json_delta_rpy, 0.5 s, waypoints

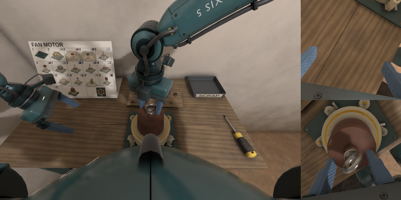R 337 2 194, 0 0 -100, -45 -89 0, 52. L 334 290 141, 11 -44 -89, -96 -28 2, 110. Base. Head 0 49. Camera 108 0 491, 66 0 -75, 0 -100 0

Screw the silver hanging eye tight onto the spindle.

{"right": {"position": {"x": 0.1, "y": 0.1, "z": -0.8}, "rotation": {"roll": 0.0, "pitch": 0.0, "yaw": 69.4}}, "left": {"position": {"x": 0.1, "y": 0.2, "z": 0.1}}, "base": {"forward": -0.1, "left": -0.1, "turn_left": 0.0}}
